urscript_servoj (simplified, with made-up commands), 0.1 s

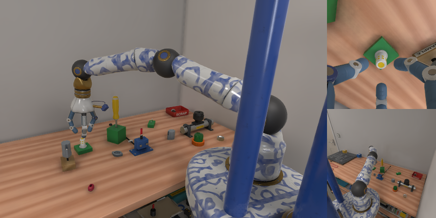R joints -29 69 44 46 -41 73 -64, 520 461 90, 3 6 -100, -56 83 4, 44, tips 0 -30 147, 26 15 147, -26 15 147. Torso joints 580. Base. Camera -394 461 506, 88 -33 -34, -34 -94 4
servoj([-0.5088, 1.1969, 0.7598, 0.8024, -0.7120, 1.2663, -1.1208])
rq_move(176)
set_thumb([0.000, -0.030, 0.147])
set_index([0.026, 0.015, 0.147])
set_middle([-0.026, 0.015, 0.147])
set_torso([0.580])
set_base([0.000, 0.000, 0.0000])

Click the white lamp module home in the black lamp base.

servoj([-0.5074, 1.2133, 0.7772, 0.7858, -0.7225, 1.2712, -1.2500])
set_index([0.025, 0.015, 0.147])
